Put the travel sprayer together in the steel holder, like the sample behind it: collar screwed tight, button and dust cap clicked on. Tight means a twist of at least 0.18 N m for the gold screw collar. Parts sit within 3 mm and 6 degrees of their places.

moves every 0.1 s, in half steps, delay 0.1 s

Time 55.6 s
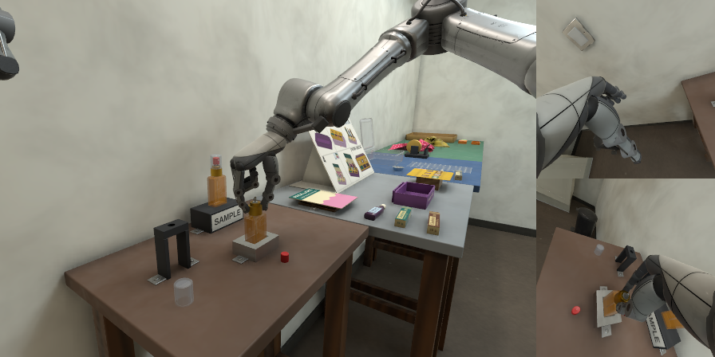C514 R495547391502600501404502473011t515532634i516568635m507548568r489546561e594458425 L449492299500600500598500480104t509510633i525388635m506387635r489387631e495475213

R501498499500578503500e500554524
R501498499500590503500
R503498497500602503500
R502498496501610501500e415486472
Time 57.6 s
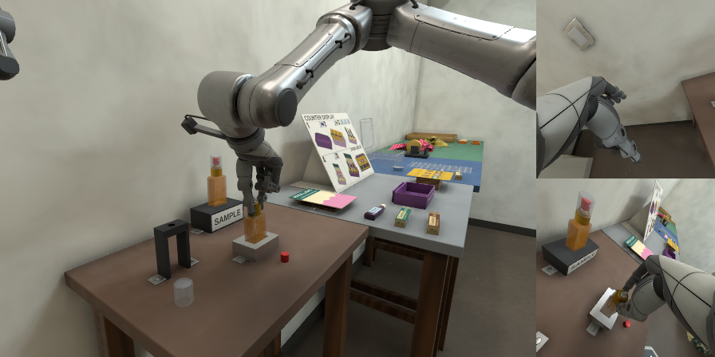C514 R496547391499600501547500588013t515530634i517570635m507548568r489546561e554456404 L449492299500600500598500480104t509510633i525388635m506387635r489387631e495475213

Rt500500499i499500500
Rt500499500i500501500
Rt499494500i500506500m500500502r500499502
Rt499491501i500510500m500497504r500499505
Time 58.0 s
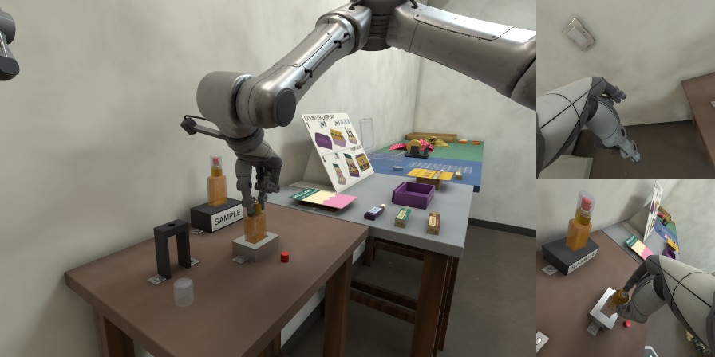C514 R496547391499600500547500588017t515528634i517572635m507548568r489546561e554456404 L449492299500600500598500480104t509510633i525388635m506387635r489387631e495475213

Rt499494500i500508500m500499508r500497507
R501498499i500503500m500499508r500498507
Rm500500507r500499505
Rm500500504r500500503
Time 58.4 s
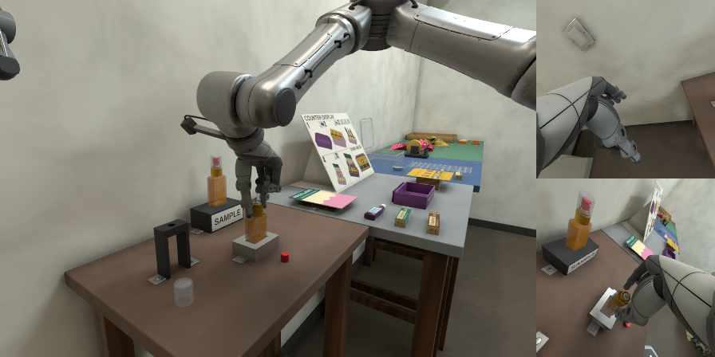C514 R496547391500600500547500588025t514522634i516579635m507546578r489544569e554456404 L449492299500600500598500480104t509510633i525388635m506387635r489387631e495475213

R509488495500494500500r500500502
R518478487500486500500m500501501
R532494476500472500500
R545522466500454500500
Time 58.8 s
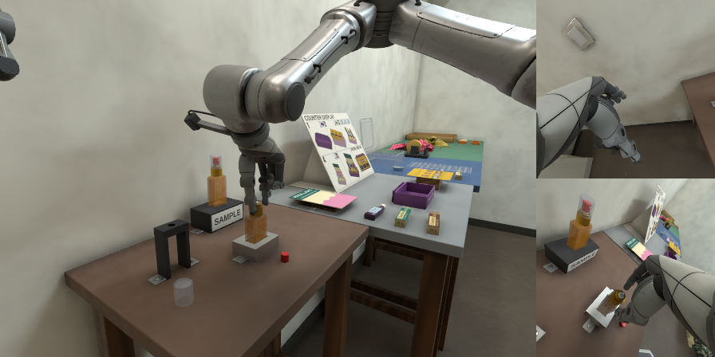C514 R499546388500600500537500593025t514522634i516579635m507547580r489543571e557455406 L449492299500600500598500480104t509510633i525388635m506387635r489387631e495475213

R553538463500446500500
R551542464500446500500e513514518
R538542470500458500500
R522540483500474500500
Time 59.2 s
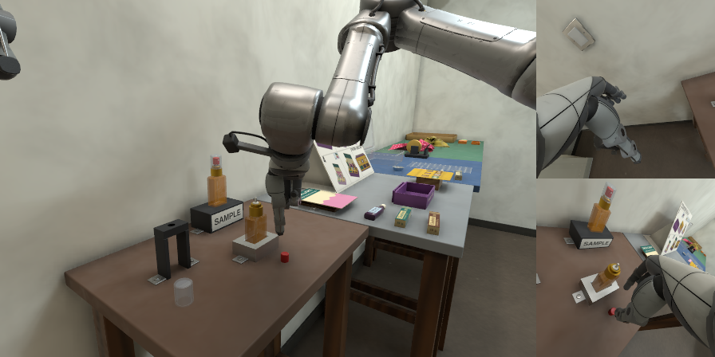C514 R509554381500600501501499600025t514522634i516579635m507547580r489544571e560457410 L449492299500600500598500480104t509510633i525388635m506387635r489387631e495475213

R509526492499488499500
R504510496
R503498497499500501500
hold
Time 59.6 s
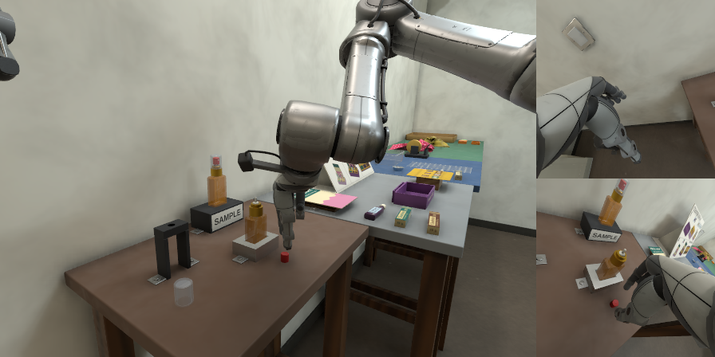C514 R510558380500600500495500600025t514522634i516579635m507547580r489544571e560459411 L449492299500600500598500480104t509510633i525388635m506387635r489387631e495475213

R501498499
R500506500t501503500i500497500
R500516500t501504500i500496500
R503524500
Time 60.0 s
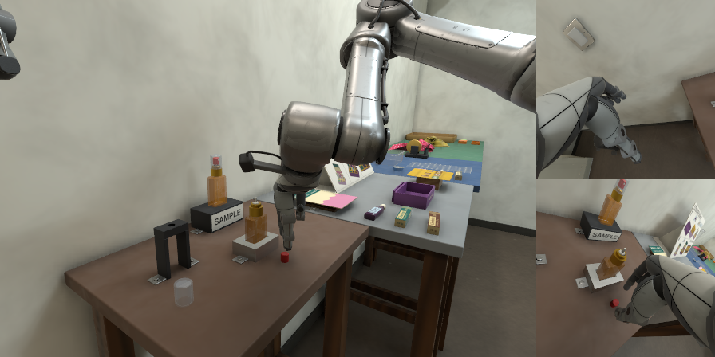C514 R510560381500600500495500600022t514524634i517577635m507547580r489544571e559461411 L449492299500600500598500480104t509510633i525388635m506387635r489387631e495475213

R503530500t501503500i500496500
R501528499i499496500
R501524499t500502500
R501516499t501502501i500496500e493526507
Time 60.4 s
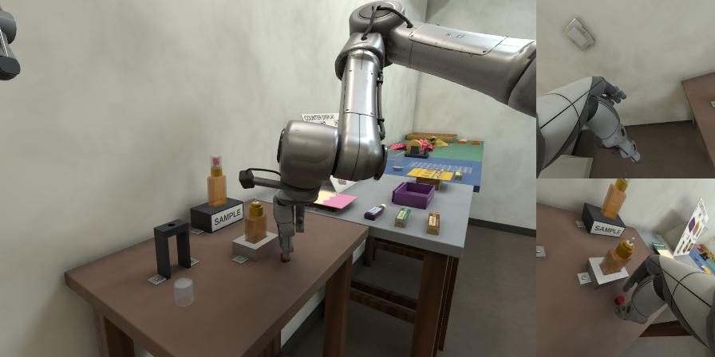C514 R510566381500600500495500600017t515527634i516573635m507547580r489544571e556464411 L449492299500600500598500480104t509510633i525388635m506387635r489387631e495475213

R501508499t500503501i500495500e498528510
R501502499t500503500e498518507
Rt501505500i500495500
Rt501505500i501495500
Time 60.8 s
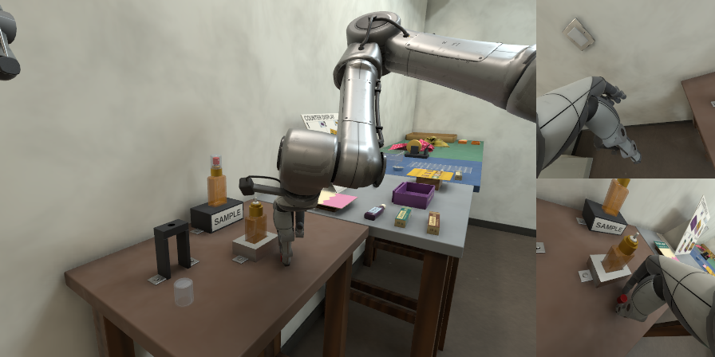C514 R510567381500600500495500600011t515531634i516568635m507547580r489544571e556468413 L449492299500600500598500480104t509510633i525388635m506387635r489387631e495475213

Ri501495500
Rt501504500i501495500
Rt501505500i500495500
Rt500502499i500498499
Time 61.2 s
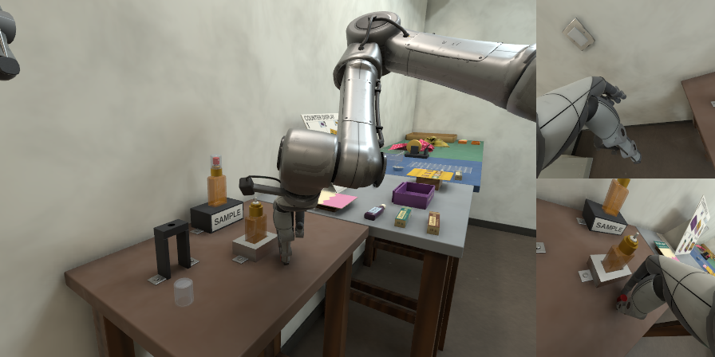C514 R510567381500600500495500600005t516534635i517563636m507547580r489544571e556468413 L449492299500600500598500480104t509510633i525388635m506387635r489387631e495475213

Rt501506498i501494498m500500499r500500499
Rt501511496i502489496m500500496r500500497
R501484499t501513496i502488496
R501466499t501513497i502488496m500500497r500500497
